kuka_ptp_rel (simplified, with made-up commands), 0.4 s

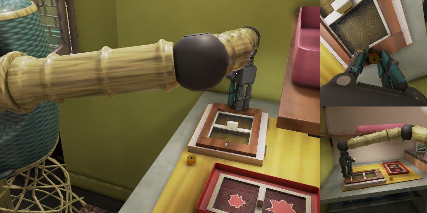R joints 100 15 77 81 102 81 -136, 814 93 69, 0 0 -100, -34 94 0, 35. Torso joints 534. Camera 456 -902 564, 7 89 -45, 100 -7 0

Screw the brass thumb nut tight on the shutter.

PTP_REL {A1 0.01, A2 0.03, A3 -0.04, A4 0.03, A5 0.03, A6 -0.04, A7 0.35}
GRIP(13.5)
